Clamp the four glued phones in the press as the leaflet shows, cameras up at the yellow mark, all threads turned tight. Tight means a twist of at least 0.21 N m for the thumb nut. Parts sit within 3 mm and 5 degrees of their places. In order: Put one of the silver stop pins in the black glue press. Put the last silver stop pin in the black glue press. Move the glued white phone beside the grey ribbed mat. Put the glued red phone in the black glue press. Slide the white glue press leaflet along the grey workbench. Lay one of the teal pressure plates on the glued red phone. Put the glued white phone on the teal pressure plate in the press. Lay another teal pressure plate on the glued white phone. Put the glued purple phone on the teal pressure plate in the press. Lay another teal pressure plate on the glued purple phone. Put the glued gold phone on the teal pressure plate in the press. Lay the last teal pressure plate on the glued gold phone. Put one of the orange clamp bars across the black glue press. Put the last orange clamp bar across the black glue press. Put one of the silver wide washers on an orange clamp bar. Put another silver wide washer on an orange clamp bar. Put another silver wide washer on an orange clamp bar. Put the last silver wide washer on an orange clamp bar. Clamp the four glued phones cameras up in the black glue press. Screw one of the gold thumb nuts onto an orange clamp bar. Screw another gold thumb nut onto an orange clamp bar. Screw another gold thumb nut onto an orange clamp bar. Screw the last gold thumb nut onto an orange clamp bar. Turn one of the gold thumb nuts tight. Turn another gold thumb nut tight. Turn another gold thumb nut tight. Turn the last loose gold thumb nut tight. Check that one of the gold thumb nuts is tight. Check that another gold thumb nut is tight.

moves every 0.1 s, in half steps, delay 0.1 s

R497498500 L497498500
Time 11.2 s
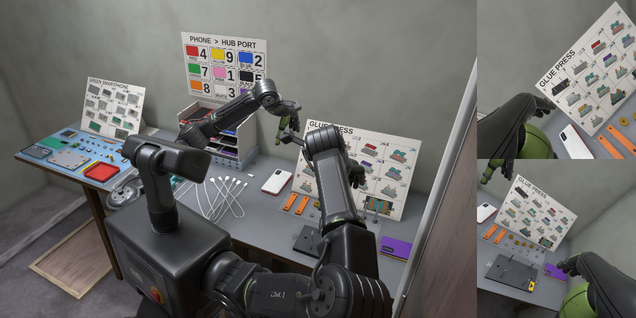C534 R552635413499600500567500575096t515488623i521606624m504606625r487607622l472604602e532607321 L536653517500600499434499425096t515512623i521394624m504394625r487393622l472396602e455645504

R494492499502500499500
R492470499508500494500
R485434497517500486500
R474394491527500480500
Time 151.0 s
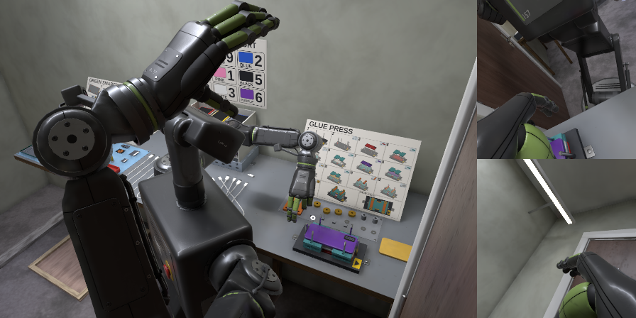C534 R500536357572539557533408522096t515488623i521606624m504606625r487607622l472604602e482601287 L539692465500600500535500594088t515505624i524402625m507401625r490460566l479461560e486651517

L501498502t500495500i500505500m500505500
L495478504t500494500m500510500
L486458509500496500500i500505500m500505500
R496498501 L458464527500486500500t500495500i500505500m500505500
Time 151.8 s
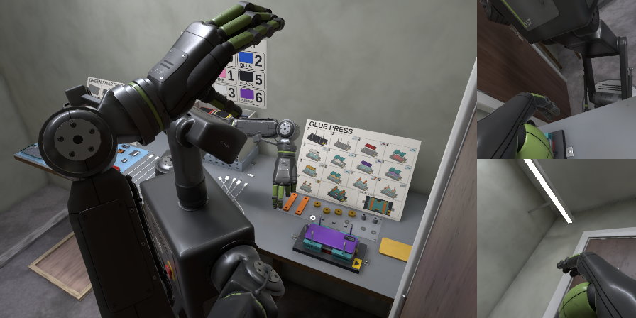C534 R501536357572539557533408522096t515488623i521606624m504606625r487607622l472604602e482601287 L520689479500600500513500599069t515495625i524410626m506411625r490460566l479461559e458649527

L397524573498466501500t500485499i500508499m500506499r500500497l500500498
L398524572498466501500t500501500i500500499m500499500r500500501l501500500
L398524572500466500500i500498500m500498500r500500501
L398524572500466500500
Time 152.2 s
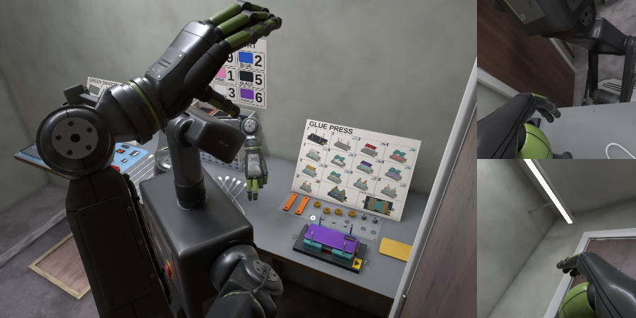C534 R500536357572539557533408522096t515488623i521606624m504606625r487607622l472604602e482601287 L497694494500600500488501599063t515491625i524413625m506413625r490460566l479461559e425646525

L398524575498466501500t500504500
L398526575498466501500
L400526573501466502500e406466441
L401524572501466502500e423476442
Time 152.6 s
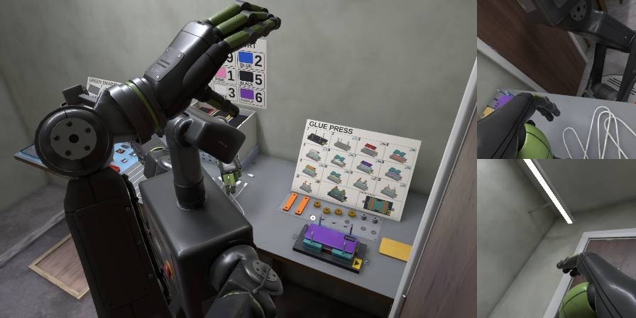C534 R500536357572539557533408522096t515488623i521606624m504606625r487607622l472604602e482601287 L474700510500600499463501593067t515494625i524412625m506412625r490460566l479461559e401638513

L401524572500466500500
L398526572500466500500
L398526572500466503500
L398524572500466503500
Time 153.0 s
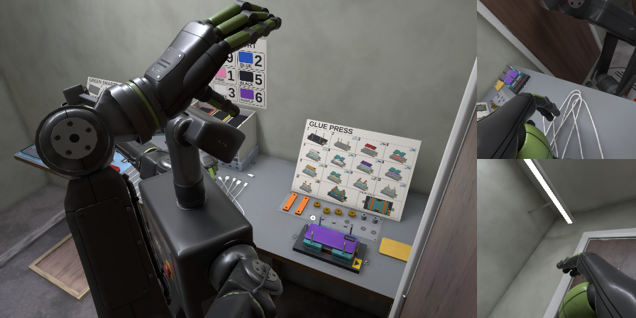C534 R500536357572539557533408522096t515488623i521606624m504606625r487607622l472604602e482601287 L452705526501600499440502580067t515494625i524412625m506412625r490460566l479461559e390634502

L398524572501466502500
L400524573501466502500
L400522573501466502500
L407522567500470500500
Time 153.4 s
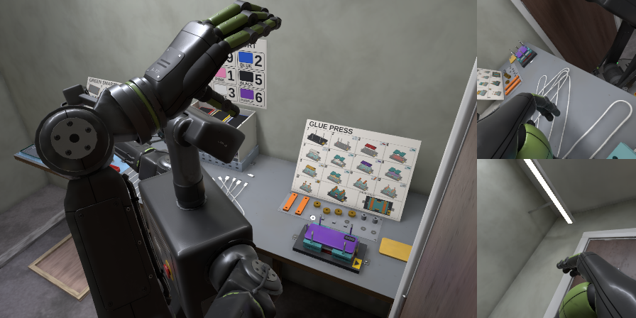C534 R500536357572539557533408522096t515488623i521606624m504606625r487607622l472604602e482601287 L429711542501600499422502562067t515494625i524412625m506412625r490460566l479461559e387634499

L417520559500472500500
L436514545501478502500
L457508533501486502500
L480504517501492502500
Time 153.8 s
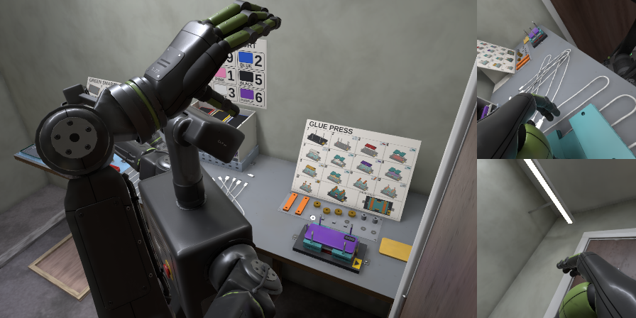C534 R500536358572539557533408522096t515488623i521606624m504606625r487607622l472604602e482601287 L414714553502600499412502548067t515494625i524412625m506412625r490460566l479461559e389637502

hold
hold
hold
hold
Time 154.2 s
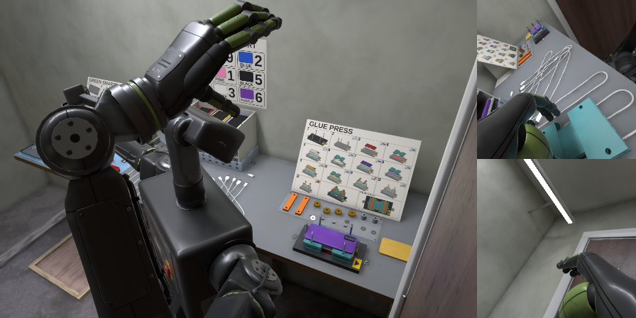C534 R500536357572539557533408522096t515488623i521606624m504606625r487607622l472604602e482601287 L413715553501600499412502547067t515494625i524412625m506412625r490460566l479461559e389637502

hold
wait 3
L504516499
L503532500
L503538500
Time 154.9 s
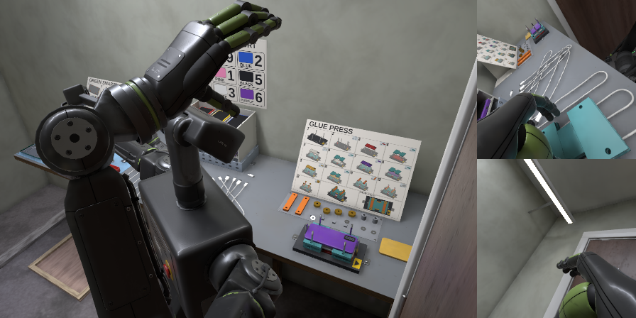C534 R500536357572539557533408522096t515488623i521606624m504606625r487607622l472604602e482601287 L414717553501600499412502547067t515494625i524412625m506412625r490460566l479461559e390639503

L503532500e505518506
L504518499e500514500
L502504499
hold
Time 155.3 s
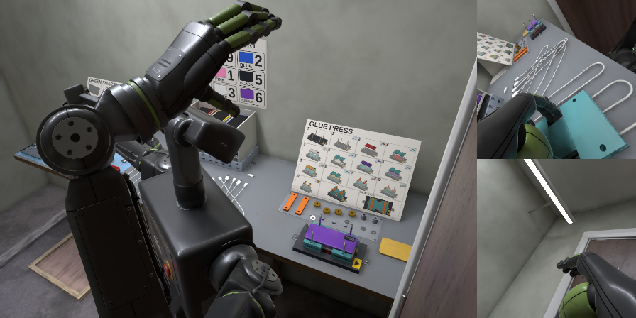C534 R500536358572539557533408522096t515488623i521606624m504606625r487607622l472604602e482601287 L414723554502600499412502547067t515494625i524412625m506412625r490460566l479461559e391641504

hold
Lt500496500i500505500m500505500
hold
Lm500505500
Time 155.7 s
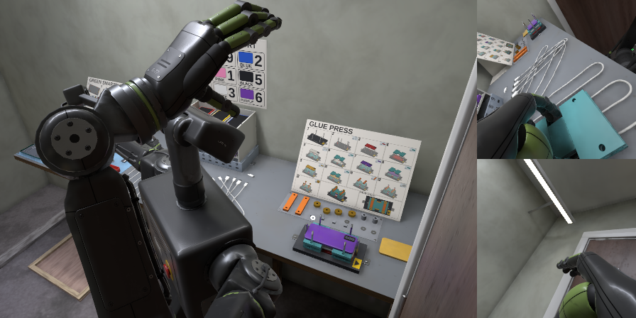C534 R500536357572539557533408522096t515488623i521606624m504606625r487607622l472604602e482601287 L414723553502600499412502547061t515492625i524415625m506415625r490460566l479461559e391641504

Lt500497500i500505500m500505500
Lt500496500i500505500m500505500
Li500505500m500505500
Lt500501500i500505500m500505500
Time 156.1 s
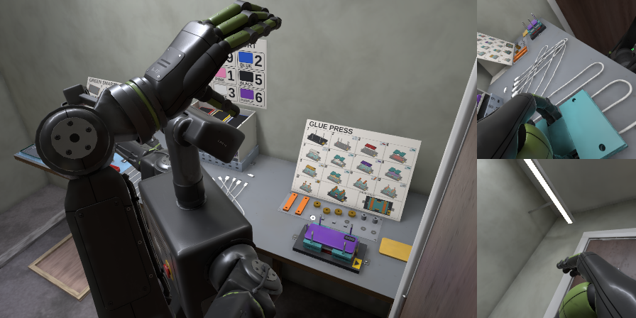C534 R500536357572539557533408522096t515488623i521606624m504606625r487607622l472604602e482601287 L414723553502600499412502547054t515489625i524420626m506420625r490460566l479461559e391641504

Lt500497500i500501500m500501500
Lt500493499i500502499m500502499r500500498l500500498
Lm500500499r500500497
Lt500492499m500503499l500500497
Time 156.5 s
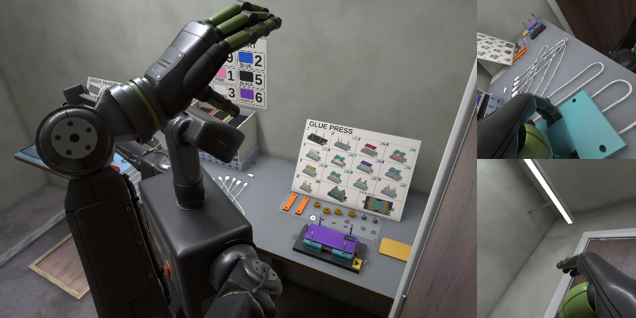C534 R500536357572539557533408522096t515488623i521606624m504606625r487607622l472604602e482601287 L413723553501600499412502547053t515488624i524421625m506421625r490460564l479461558e391641504

L504496499500498500500i500504500r500500497
Lm500505500r500500497l501499498
Ll501499498
L502498499
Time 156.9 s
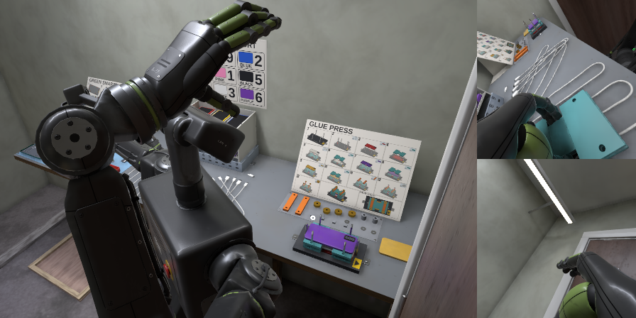C534 R500536357572539557533408522096t515488623i521606624m504606625r487607622l472604602e482601287 L414723553502600499411502546052t515488624i524421625m506421625r491460561l479460555e391641504

L502494499m500504499r499499498l500499498
L507474496500502500500
L518454487500506500500
L548452467500514500500t501493500i499503500r500499499l500500499
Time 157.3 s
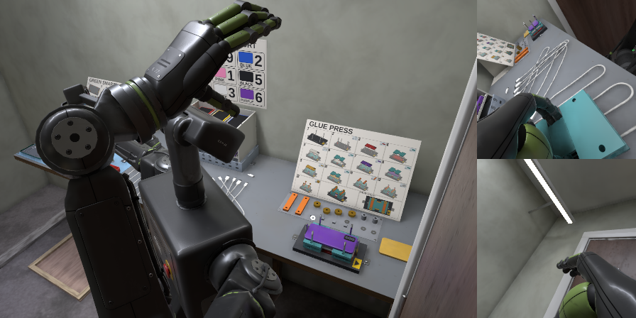C534 R500536358572539557533408522096t515488623i521606624m504606625r487607622l472604602e482601287 L415718552502600499412502548052t515489624i524421625m507421625r490459559l479459553e389639502

L580460446498522501500
L601468434498528501500
L610474429500532500500
L613478426500532500500
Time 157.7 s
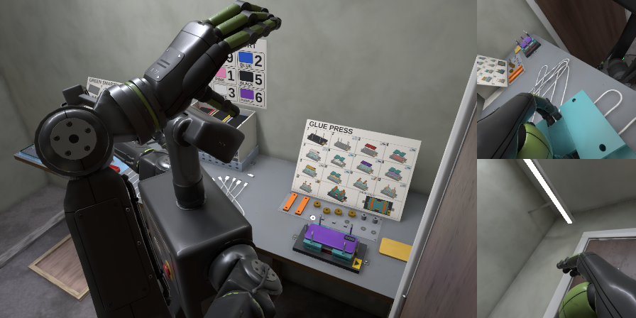C534 R500536357572539557533408522096t515488623i521606624m504606625r487607622l472604602e482601287 L434712539500600499424501564052t516489624i523421625m507421625r490459558l479459553e387635499

L610480426500532500500
L610480426499532498500
L610480426499532498500
L612478425500532500500
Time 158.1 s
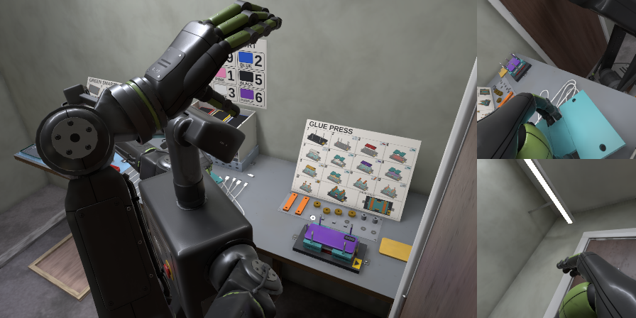C534 R500536357572539557533408522096t515488623i521606624m504606625r487607622l472604602e482601287 L458708523500600499441501581052t516489624i523421625m507421625r490459558l479459553e392636505

L612478425500532500500
L612480425499534498500
L610480426499532498500
L610480426500532500500
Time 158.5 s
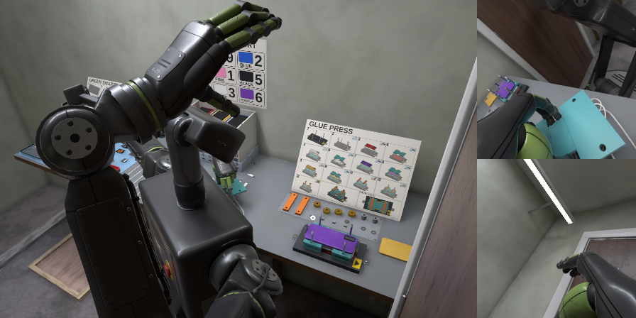C534 R500536357572539557533408522096t515488623i521606624m504606625r487607622l472604602e482601287 L481704507500600499463501593052t516489624i523421625m507421625r490459558l479459553e406641516

L610480426500532500500
L610480426500532500500
L610478426500532497500
L609480427500532497500e646520521
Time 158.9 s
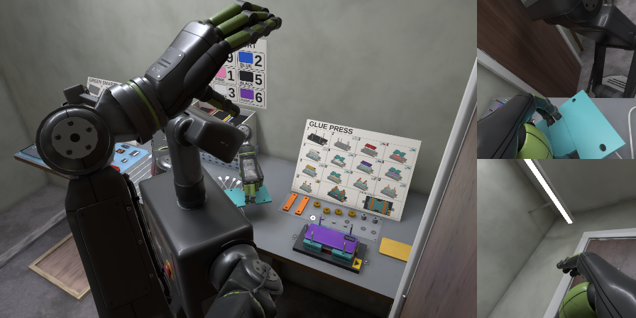C534 R500536357572539557533408522096t515488623i521606624m504606625r487607622l472604602e482601287 L505700491500600500487500599052t516489624i523421625m507421625r490459558l479459553e433648526

L610480426500532500500e651510509
L610480426500532500500e654506494
L609480425500532500500e653502477
L609480425502532499500
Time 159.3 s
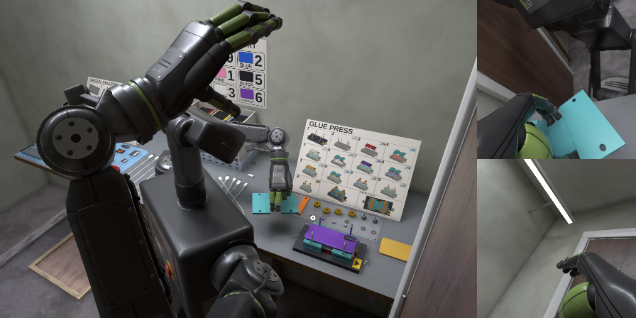C534 R501536357572539557533408522096t515488623i521606624m504606625r487607622l472604602e482601287 L528696475499600499511501599052t516489624i523421625m507421625r490459558l479459553e467650525

L609480425502532499500
L609480425500532497500
L606480427499532498500e634486414
L598484431502532499500t499493500i500503500r500499500e616478405
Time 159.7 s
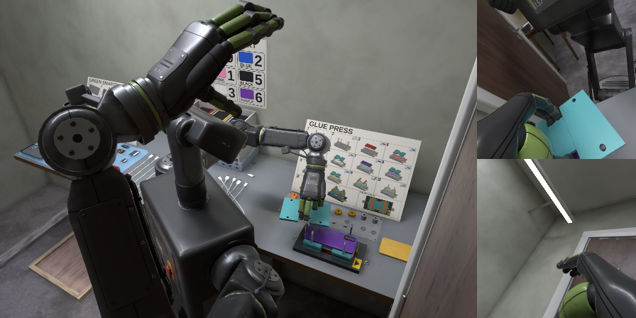C534 R501536357572540557533408522096t515488623i521606624m504606625r487607622l472604602e482601287 L552693459499600499534501594052t516489624i523421625m507421625r490459558l479459553e497649510

L589490438502528499500
L561506457500518497500
L532522479500510497500
L510518497
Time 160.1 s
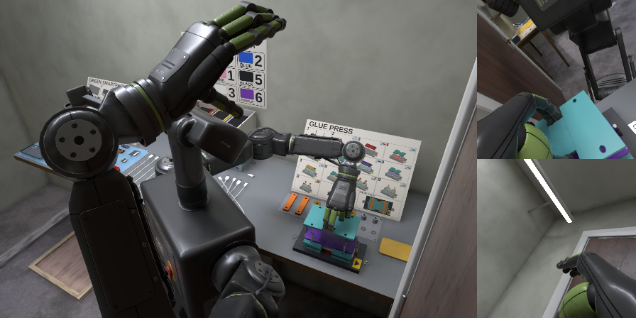C534 R502536356572539557533408522096t515488623i521606624m504606625r487607622l472604602e482601287 L566694449499600500548500588052t515489625i524421626m507421625r490458558l479459553e512648493

hold
hold
hold
hold
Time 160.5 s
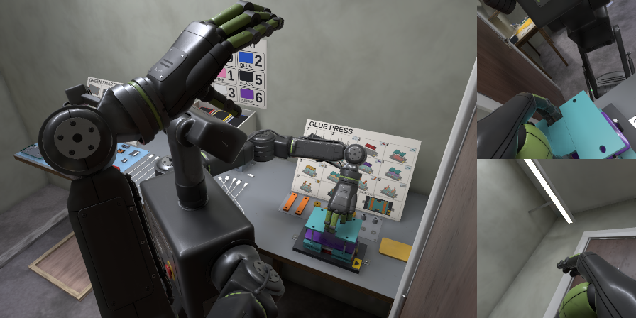C534 R501536357572540557533408522096t515488623i521606624m504606625r487607622l472604602e482601287 L566695449500600500548500588052t515489625i524421626m507421625r490458558l479459553e513648493

hold
L496498501
L494498502t501492499
hold
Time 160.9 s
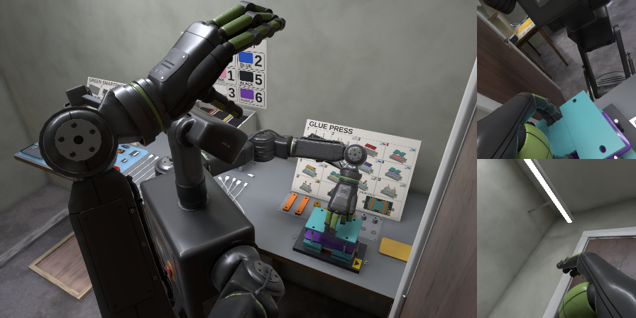C534 R501536357572539557533408522096t515488623i521606624m504606625r487607622l472604602e482601287 L566695449500600500548500588052t515489625i524421626m507421625r490458558l479459553e512648493

hold
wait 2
L500500503
L499504506498500501500
L499508506
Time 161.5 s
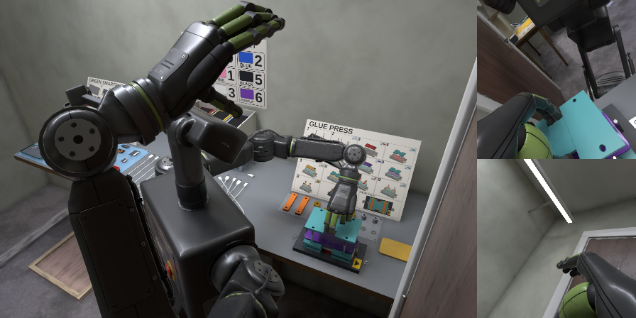C534 R501536357572539557533408522096t515488623i521606624m504606625r487607622l472604602e482601287 L566695449500600500548500588052t515488624i524421626m507421625r490458558l479459553e512649493

L501508507
L501508507498500501500
L501508507
L501508507500500503500
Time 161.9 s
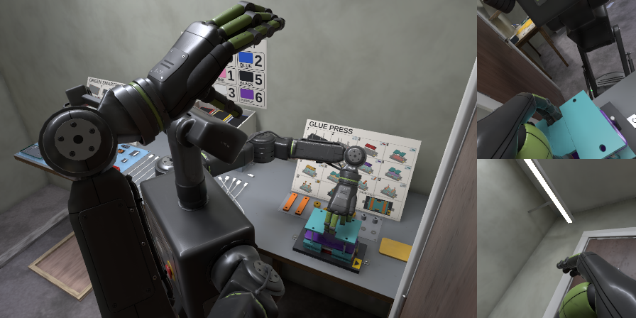C534 R501536357572539557533408522096t515488623i521606624m504606625r487607622l472604602e482601287 L566698451498600499548502588052t515488624i524421626m507421625r490458558l479459553e513650493

L501508507
L501506504
L500506503
L498506501
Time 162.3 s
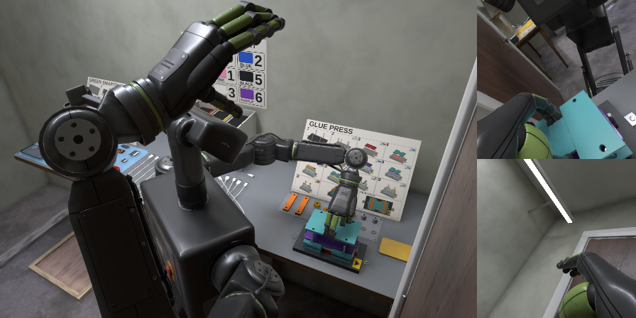C534 R501536357572540557533408522096t515488623i521606624m504606625r487607622l472604602e482601287 L567700451497600499548502588052t515488624i524421626m507421625r490458558l479459553e513651492

L497506503
L498508501
L498510501
L498508501
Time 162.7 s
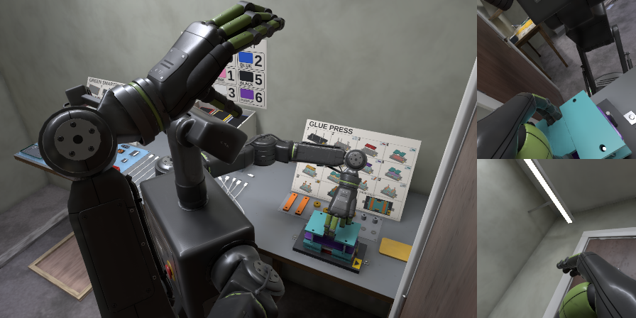C534 R501536357572539557533408522096t515488623i521606624m504606625r487607622l472604602e482601287 L567702452497600499548502588052t515488624i524421626m507421625r490458558l479459553e513652491

L498504501
hold
hold
hold
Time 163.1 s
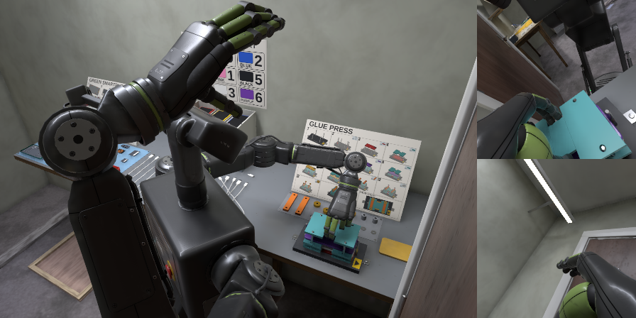C534 R501536357572539557533408522096t515488623i521606624m504606625r487607622l472604602e482601287 L567703452497600499548502588052t515488624i524421626m507421625r490458558l479459553e513653491

L498516501
L498534501
L498540501
L498534501t501492500i500504499m499504499e502510496
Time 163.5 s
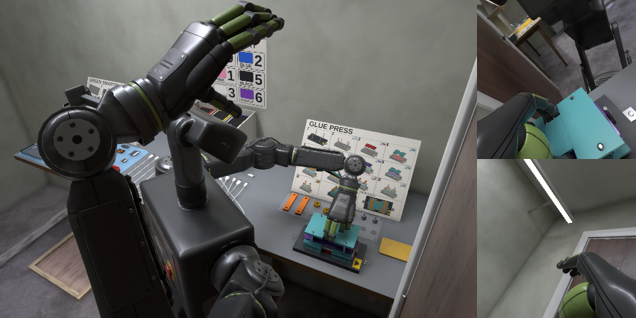C534 R501536357572539557533408522096t515488623i521606624m504606625r487607622l472604602e482601287 L567709452497600499548502588045t516484624i523423626m506424625r490458558l479459553e513656491

L498518501t500495500i500504500m500503500
Lt499496500i500504500m500503500
Lt499496500i500503500m500503500
Lt500496500i500503500m500503500
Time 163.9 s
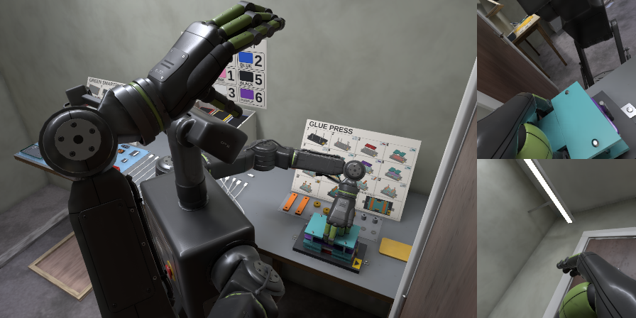C534 R501536357572539557533408522096t515488623i521606624m504606625r487607622l472604602e482601287 L567711452497600499548502588038t516480624i523428625m506428624r490458558l479459553e513656491

Lt500495499i500503499m500503500
L498498501m500503500
Lt500494499i500503500
hold
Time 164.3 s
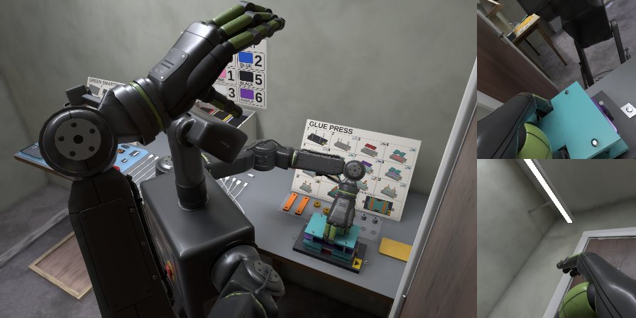C534 R501536357572540557533408522096t515488623i521606624m504606625r487607622l472604602e482601287 L567711452497600499548502588033t516478624i524429625m506431624r490458558l479459553e513656491

Lt500496500i500503500m500501500
hold
Lt500497500i500502500
Lt500499500i500501500
Lt500501500i500498500m500498500
Lt500503500i500496500m500495500
Lt500507500i500491500m500490500r500500501l500500501
Lt500513500i500487500m500486501r500500502
Lt500511500i500490500l500501502
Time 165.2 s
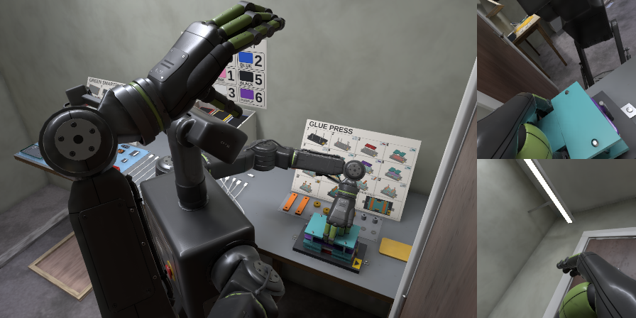C534 R501536357572539557533408522096t515488623i521606624m504606625r487607622l472604602e482601287 L567711452497600499548502588045t515484624i524423625m506425624r490458559l478459553e513656491

Lt500505501i500495500r500500502l501502503
Lr500500502l501502503
Lt500499500m500499500l501502503
Lt500499500r500500502l500500502
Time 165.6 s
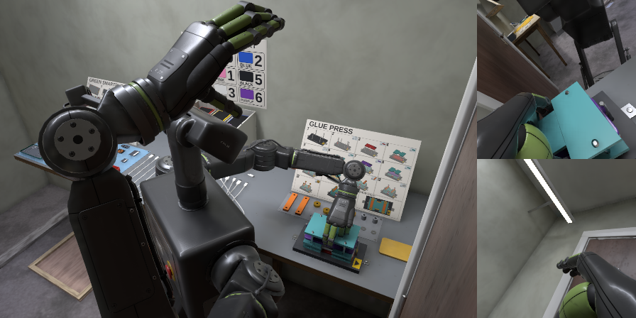C534 R501536357572539557533408522096t515488623i521606624m504606625r487607622l472604602e482601287 L567711452497600499548502588060t515491625i524415625m506416625r490458562l479462557e513656491

Li500501500l500500502
Lr500500502
hold
Ll500499501
Lt500503500i500497500m500497500r500501501
L497498503500500497500
L495496504499498496500
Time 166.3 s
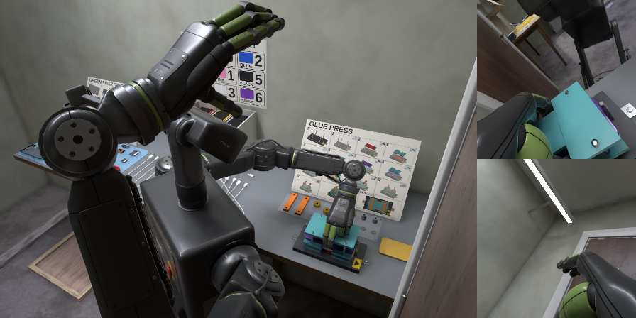C534 R501536357572539557533408522096t515488623i521606624m504606625r487607622l472604602e482601287 L567711452498600499548502588064t515493625i524414626m506414625r490459565l479461559e513656491

L495492504r500501501
L495488504i500499500
L498484501
L498480501
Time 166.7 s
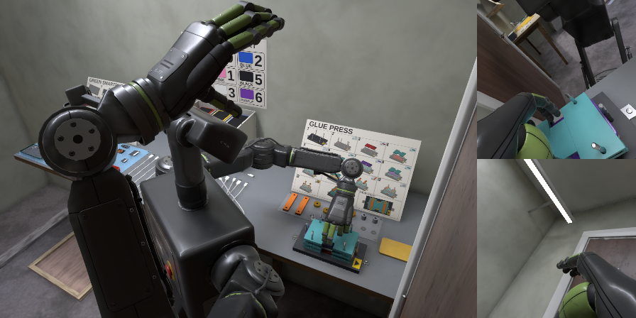C534 R501536357572539557533408522096t515488623i521606624m504606625r487607622l472604602e482601287 L566709452499600498547502588066t515494625i524413626m506413625r490460566l479461559e512655493

L498478501
L500478503
L498480501
L498486501
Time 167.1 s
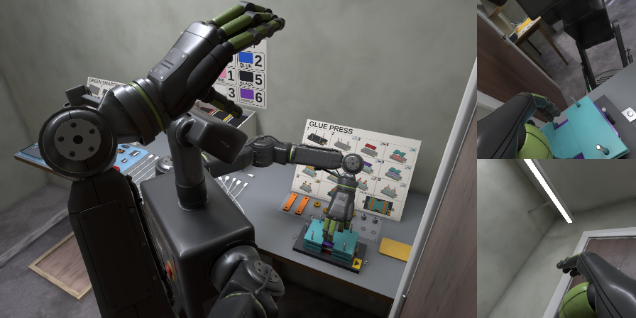C534 R501536357572539557533408522096t515488623i521606624m504606625r487607622l472604602e482601287 L566704452499600498547502588066t515494625i524413626m506413625r490460566l479461559e512653493

L498492501
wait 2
Lt500498500i500502500m500502500
Lt500496500i500505500m500505500
hold
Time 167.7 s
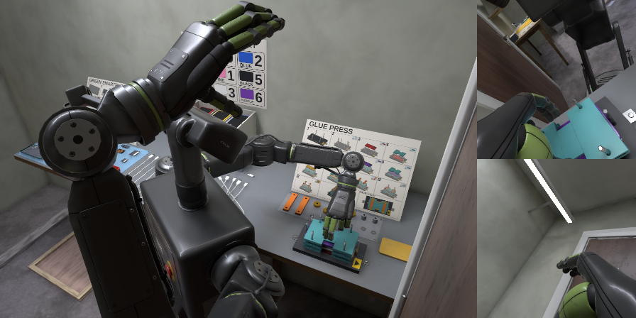C534 R501536357572539557533408522096t515488623i521606624m504606625r487607622l472604602e482601287 L566703452499600498547502588064t515493625i524413626m506414625r490460566l479461559e512653493

Lt500496500i500505500m500505500
Lt500496500i500505500m500505500
Li500505500m500505500
Lt500496500i500505500m500505500
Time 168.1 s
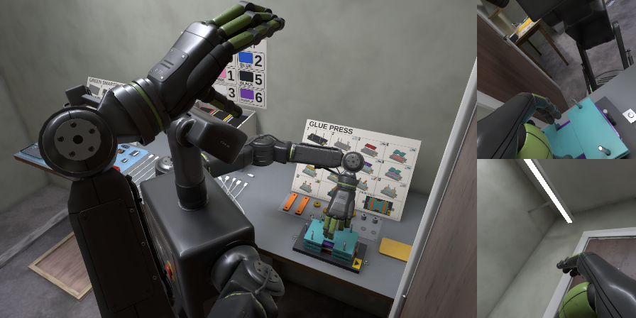C534 R501536357572539557533408522096t515488623i521606624m504606625r487607622l472604602e482601287 L566703452499600498547502588053t515488625i524420626m506420625r490460566l479461559e512653493

Lt500496500i500505500m500505500
Lt500496500i500505500m500505500
Lt500496500i500506500m500505500
Lt500495500i500506500m500505500
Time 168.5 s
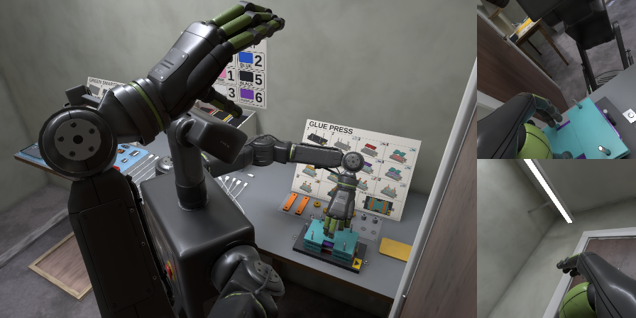C534 R501536357572539557533408522096t515488623i521606624m504606625r487607622l472604602e482601287 L566703452499600498547502588042t515484625i524426626m506427625r490460566l479461559e512653493

Lt500495500i500506500m500505500
Lt499495500i500506500m500505500
Lt499495500i500506500m500505500
Lt500495500i500506500m500505500
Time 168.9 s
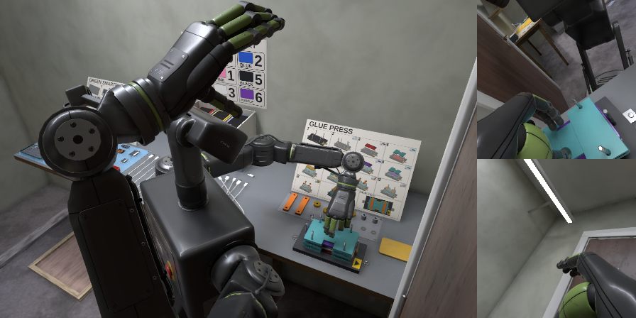C534 R501536357572539557533408522096t515488623i521606624m504606625r487607622l472604602e482601287 L566703452499600498547502588030t515478625i524434626m506433625r490460566l479461559e512653493

Lt500494500i500506500m500505500
Lt500494500i500506500m500505500
Lt500494500i500506500m500505500
Lt500494500i500506500m500505500
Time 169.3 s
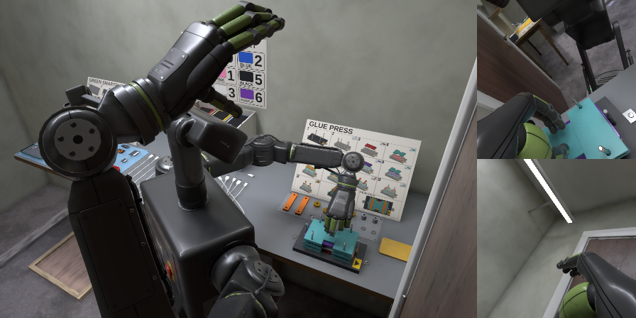C534 R501536357572539557533408522096t515488623i521606624m504606625r487607622l472604602e482601287 L566703452499600498547502588017t515471625i524441626m506439625r490460566l479461559e512653493

Lt500494500i500506500m500505500
Lt500494500i500506500m500505500
Lt500494500m500505500
Lt500494500m500505500
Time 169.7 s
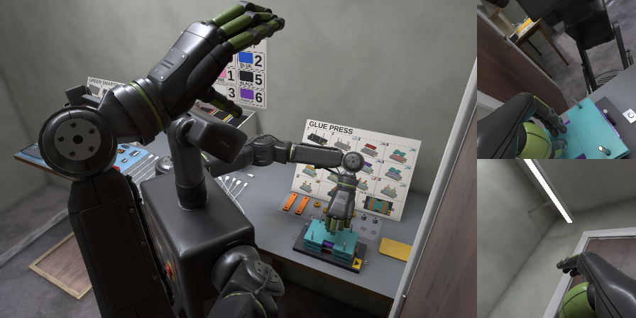C534 R501536357572539557533408522096t515488623i521606624m504606625r487607622l472604602e482601287 L566703452499600498547502588003t515464625i524447626m506445626r490460566l479461559e512653493

Lt500494499
Lt500497499i499502499m500502499
Lt500493497i499503498m500503498r500500499l500500499
Lt501490497i499505498m500505498r500500497l501500497
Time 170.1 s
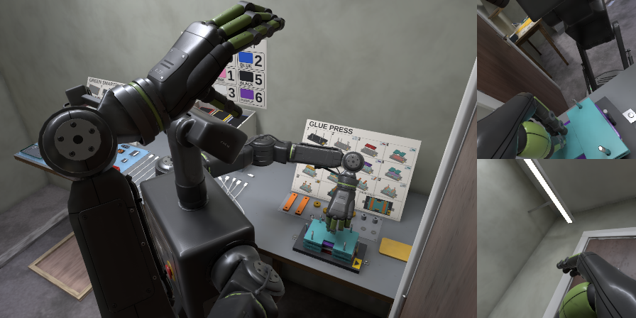C534 R501536357572539557533408522096t515488623i521606624m504606625r487607622l472604602e482601287 L566703452499600498547502588000t515460624i524450626m506449625r490460566l479461559e512653493

Lt501494498i499503499m500503499r500500498l501500498
L498500501t500502500i501496501m500495501
Lt499522503i502478503m501481503r500500501l500500501
Lt500541501i503460501m501464502r500500502l500500502
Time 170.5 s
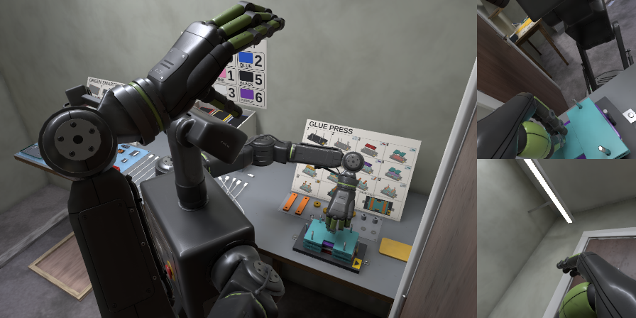C534 R501536357572539557533408522096t515488623i521606624m504606625r487607622l472604602e482601287 L566704452499600498547502588000t515459624i524448626m506447625r490460563l479461557e512653493

L498498501t500541500i502461500m500463500
L498488501i498475498r500500502
L498476501i497488498m499485498l500500501
L498464501502500499500t500504499
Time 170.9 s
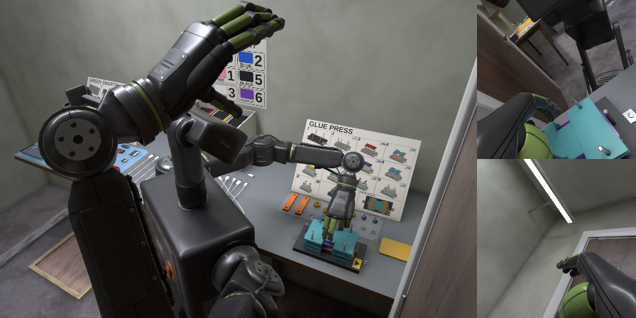C534 R501536357572540557533408522096t515488623i521606624m504606625r487607622l472604602e482601287 L566702452499600499547502588079t515501625i525407627m507408626r491460566l479461559e512652493

L498458501
L498460501502500499500
L497468503e504476502
L498480501
